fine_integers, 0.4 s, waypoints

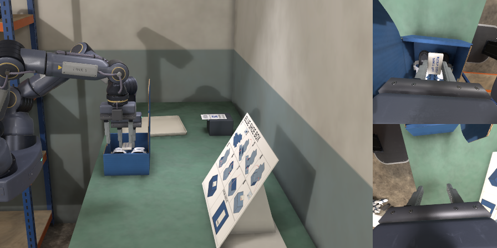R 518 -266 1001, 0 0 -100, 100 -1 0, 60. L 527 -49 903, 0 0 -100, -100 0 0, 36. Base. Camera 641 -1709 1517, 6 95 -31, 100 -6 0
51784,-26611,100090,-22285,-22135,-55,6043,52713,-4941,90256,22217,-22208,-87,3562,0,0,0

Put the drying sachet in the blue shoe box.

53567,-25358,100074,-22281,-22142,-22,6043,52808,-4824,83448,22241,-22209,-39,3116,2,-2,-1
